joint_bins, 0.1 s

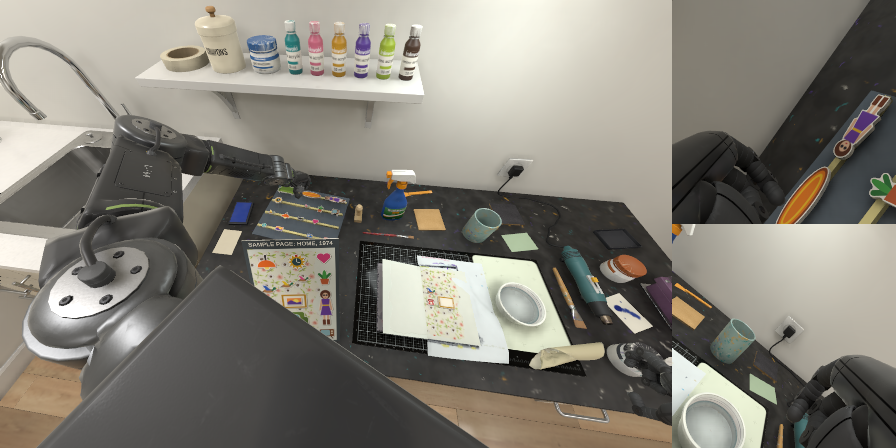R joints -50 52 41 130 70 -40 -9, 378 -379 234, 28 9 -96, 91 28 30, 22, tips 14 15 90, 14 63 92, 6 37 62, -8 34 55, -18 33 50. L joints 81 65 -123 80 53 -18 55, 539 440 90, 0 0 -100, -100 -7 0, 12, tips 14 -23 91, 14 -56 92, 5 -37 62, -8 -34 56, -18 -33 50. Torso joints 796. Base. Head 31 54. Camera 114 38 696, 50 30 -81, 52 -85 0

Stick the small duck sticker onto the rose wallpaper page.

128 128 128 128 128 128 128 71 128 128 128 128 128 128 128 128 128 128 128 128 128 128 128 117 123 133 119 122 133 133 35 128 128 128 128 128 128 128 128 128 128 128 128 128 128 128 128 128 128 128 128 128
